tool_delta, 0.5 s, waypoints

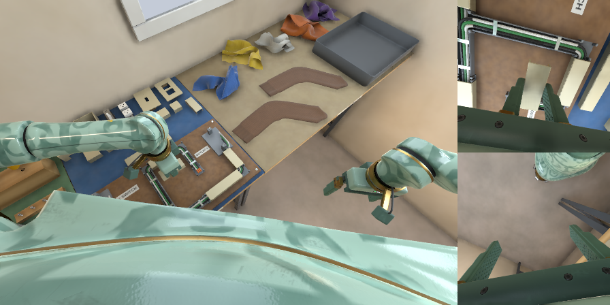R 330 532 141, 0 100 -1, -99 0 14, 110. L -179 569 232, 0 100 1, -62 -1 78, 30. Base. Camera 646, 0 89 45, 100 0 0

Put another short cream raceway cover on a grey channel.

R500500500500499500500 L512407516501499500490 B500500500
